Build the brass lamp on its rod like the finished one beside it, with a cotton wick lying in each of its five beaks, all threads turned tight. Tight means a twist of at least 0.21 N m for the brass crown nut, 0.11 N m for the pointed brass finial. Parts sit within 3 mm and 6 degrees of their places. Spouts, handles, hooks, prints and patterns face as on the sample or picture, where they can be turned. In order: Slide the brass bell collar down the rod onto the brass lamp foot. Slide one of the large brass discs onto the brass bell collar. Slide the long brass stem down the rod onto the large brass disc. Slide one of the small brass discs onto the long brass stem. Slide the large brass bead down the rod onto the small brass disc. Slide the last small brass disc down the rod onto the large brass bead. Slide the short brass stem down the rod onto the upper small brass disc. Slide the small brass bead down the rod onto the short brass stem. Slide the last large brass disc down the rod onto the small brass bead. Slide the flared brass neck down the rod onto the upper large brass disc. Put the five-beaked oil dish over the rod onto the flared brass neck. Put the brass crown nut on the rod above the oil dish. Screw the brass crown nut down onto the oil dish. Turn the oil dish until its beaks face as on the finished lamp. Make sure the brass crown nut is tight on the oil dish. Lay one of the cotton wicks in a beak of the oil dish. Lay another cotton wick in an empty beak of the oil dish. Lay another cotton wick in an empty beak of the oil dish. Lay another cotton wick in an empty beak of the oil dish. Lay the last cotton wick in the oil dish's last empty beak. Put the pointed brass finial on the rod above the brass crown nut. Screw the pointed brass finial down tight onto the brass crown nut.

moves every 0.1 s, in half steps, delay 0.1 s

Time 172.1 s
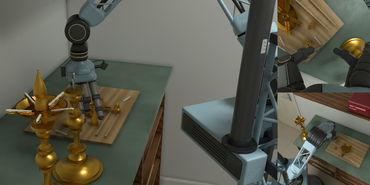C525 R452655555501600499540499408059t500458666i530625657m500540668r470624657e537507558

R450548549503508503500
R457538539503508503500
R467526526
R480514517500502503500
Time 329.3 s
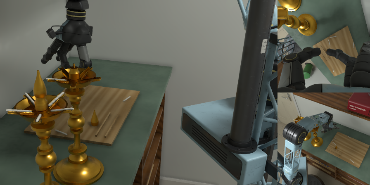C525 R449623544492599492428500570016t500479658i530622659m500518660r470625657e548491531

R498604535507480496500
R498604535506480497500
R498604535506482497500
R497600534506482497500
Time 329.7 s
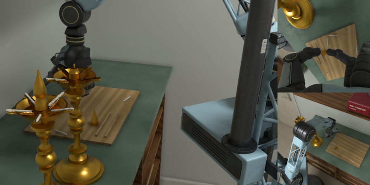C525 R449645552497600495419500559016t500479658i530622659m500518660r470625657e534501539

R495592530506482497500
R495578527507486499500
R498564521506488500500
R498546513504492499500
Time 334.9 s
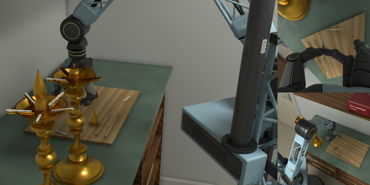C525 R454646555502600503426499567000t500486658i530601674m500508660r470600674e535498532

R529394478504536493500
R526394478504536493500
R524396473503538492500
R523400466503538492500
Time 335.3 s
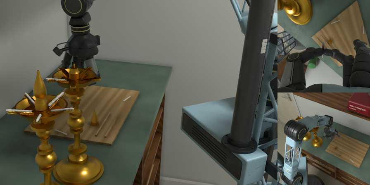C525 R460624550508600505446500584000t500486658i530601674m500508660r470600674e548490523

R520404455503536492500
R518406447503536492500
R516416437502536493500
R515428430500536492500
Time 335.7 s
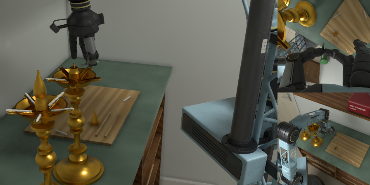C525 R465604539513599504471500596000t500486658i530601674m500508660r470600674e557485516

R514446420500536492500
R513464412500536492500
R513482407500536492500
R513496407499534493500
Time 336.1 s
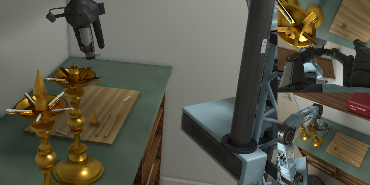C525 R468595521519598501497500600000t500486658i530601674m500508660r470600674e561483511

R510506415499530493500
R508506425497524494500
R507506441499518496500
R506504455497514497500
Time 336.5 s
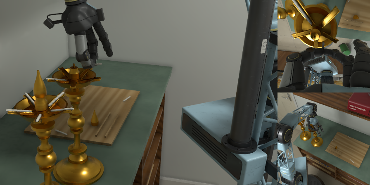C525 R470596505523597497516499599000t500486658i530601674m500508660r470600674e561483508

R505504470499510499500
R503502483499506499500
hold
R500500497
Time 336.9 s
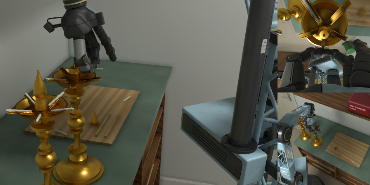C525 R471597500524597495521500598000t500486658i530601674m500508660r470600674e560483507

hold
R501500499500502500500
hold
R500498500500500500500
hold
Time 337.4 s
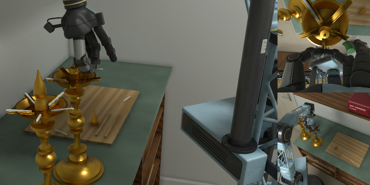C525 R471597500524597495522500598000t500486658i530601674m500508660r470600674e560483507

R500500500
R500502500
R497508503
R494512506
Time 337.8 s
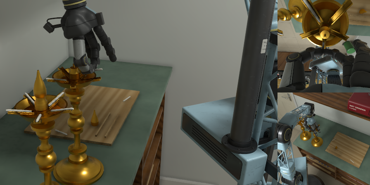C525 R470598500524597495521500598000t500486658i530601674m500508660r470600674e560483507

R496514504
R497512503
R500512503
R500510503
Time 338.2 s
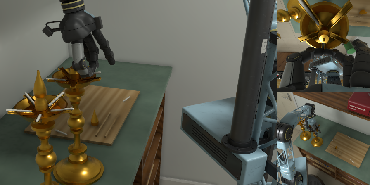C525 R470600501524597495521500598000t500486658i530601674m500508660r470600674e558484508

R500508500
R500506500
R500504500
hold
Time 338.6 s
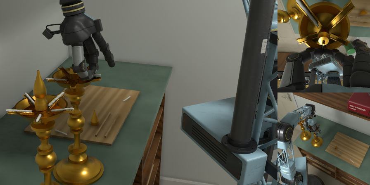C525 R469602501524597495521500598000t500486658i530601674m500508660r470600674e557484508

hold
Rm500497499
Rt500501500m500499500
Rt500499500m500501500
hold
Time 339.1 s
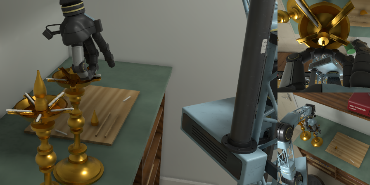C525 R469602501524597495521500598000t500486658i530601674m500508660r470600674e557484508

Rt500498500i500504498m500503500r500504498
Rt500495500i500514492m500507500r500514491
Rt500493500i500516490m500509500r500516490
Ri500514490r500516489
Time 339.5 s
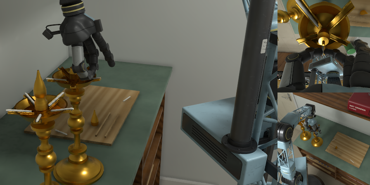C525 R469602501524597495521500598004t500484658i530606671m500511660r470605671e557484508

Rt500497500i500509493r500512491
Ri500508493m500502500r500508493
Ri500506495
Ri500503497r500503498
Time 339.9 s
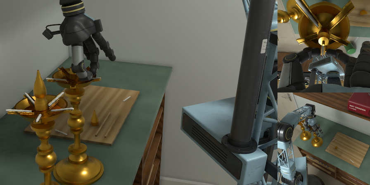C525 R469602501524597495521500598016t500479658i530622660m500518660r470622659e557484508

Ri500504496
Ri500503497
Ri500504496
Rt500499500m500502500
R500494503t500495500m500505500
R500486506t500492500m500509500
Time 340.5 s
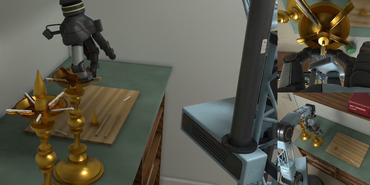C525 R469602501524597495521500598017t500479658i530622660m500519660r470625657e557484508

R500480511t500489501m500511500
R500478514t500488500m500512500
R501480516t500488505m500511505
R504482516t500487510m500511510
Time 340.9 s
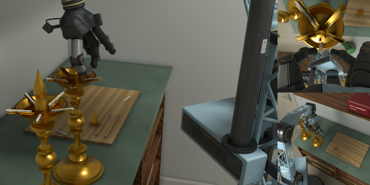C525 R469597504524597495521500598044t500466659i530622660m500533661r470625657e559484508

R505486517t500487514m500511514
R505490520t500488514m500511513
R507494521t500491509m500508508
R508498520
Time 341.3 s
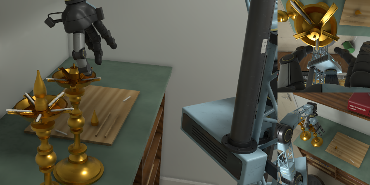C525 R470595508523597495521500598074t500450675i530622660m500548677r470625657e561483509

R510500521t500498501
R510500521
R507498518
R505498511
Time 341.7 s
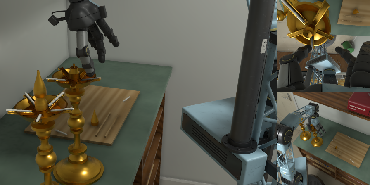C525 R472595512524597495521500598078t500448676i530622660m500549678r470625657e562483510

R503500506
hold
R500500503
hold
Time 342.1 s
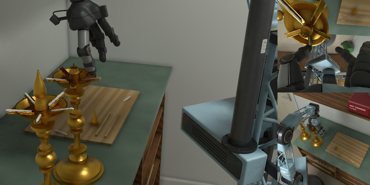C525 R472595513524597495521500598078t500448676i530622660m500549678r470625657e562483510

hold
hold
R503504500
R504510499
R504514499
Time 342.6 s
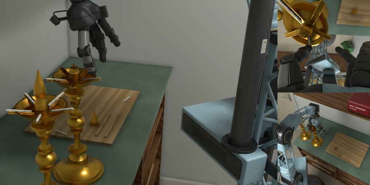C525 R473596513524597495521500598078t500448676i530622660m500549678r470625657e562483510

R503512500
R503508500
R504504499
R504502499
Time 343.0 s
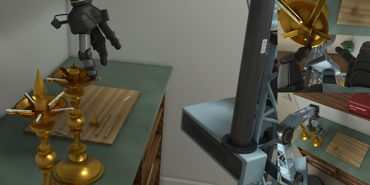C525 R473598513524597495521500598077t500449676i530622660m500549678r470625657e562483510

R504500499
hold
R504500499
Rt500499500
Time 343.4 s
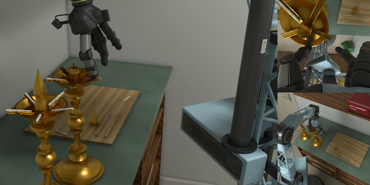C525 R474598512524597495522500598077t500449676i530622660m500549678r470625657e563483510

hold
hold
R500496500
R499490501
R496484501
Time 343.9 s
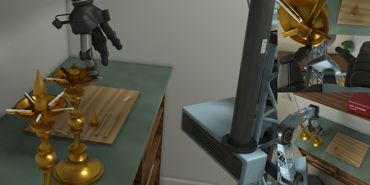C525 R474598512524597495522500598077t500449676i530622660m500549678r470625657e563483510

R496480501
R496484501
R499488501
R499494501
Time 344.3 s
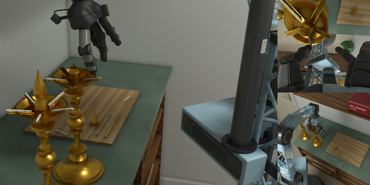C525 R473594513524597495521500598078t500448676i530622660m500549678r470625657e563482510

R500496500
R500498500
hold
hold
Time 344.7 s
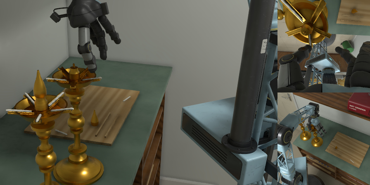C525 R473593513524597495521500598078t500448676i530622660m500549678r470625657e564482510

R500496511500504500500t500502500i500503497m500498500
R498492524501508501500t500505496m500495496
R495490547500516503500t500509491m500491491
R493490568500522503500t500511487m500490487
